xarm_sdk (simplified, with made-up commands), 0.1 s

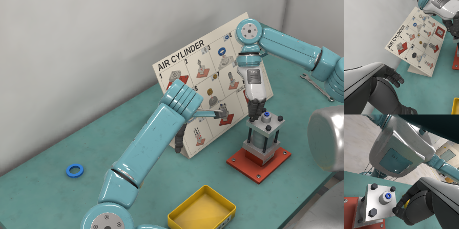R 534 -65 174, 0 1 -100, -89 45 0, 0, tips 15 42 122, 17 54 123, 6 44 66. L 526 191 231, 0 0 -100, -96 27 0, 63, tips 15 -8 125, 21 -86 126, 4 -86 126. Base. Camera -159 617 1005, 64 -40 -66, -52 -85 0
right.set_servo_cartesian([534.2, -65.2, 173.9, 179.8, 0.7, -117.0])
right.set_gripper_position(0)
right.move_thumb(14.9, 41.6, 121.7)
right.move_index(16.6, 54.2, 123.1)
right.move_middle(6.4, 43.7, 65.8)
left.set_servo_cartesian([525.7, 191.5, 230.6, -179.9, -0.1, -106.0])
left.set_gripper_position(561)
left.move_thumb(14.7, -7.7, 124.8)
left.move_index(21.1, -86.1, 125.8)
left.move_middle(4.2, -86.0, 125.7)
base.move(0.0, 0.0, 0.0)

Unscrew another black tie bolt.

right.set_servo_cartesian([535.1, -67.2, 169.9, 180.4, 0.2, -140.2])
right.set_gripper_position(85)
right.move_thumb(14.8, 28.6, 124.7)
right.move_index(14.5, 65.0, 125.7)
right.move_middle(6.5, 43.8, 70.5)
left.set_servo_cartesian([525.8, 190.7, 231.0, -179.9, -0.1, -106.0])
left.set_gripper_position(563)
left.move_thumb(14.8, -7.3, 124.8)
left.move_index(21.0, -86.3, 125.8)
left.move_middle(4.2, -85.1, 125.1)
base.move(0.0, 0.1, 0.0)
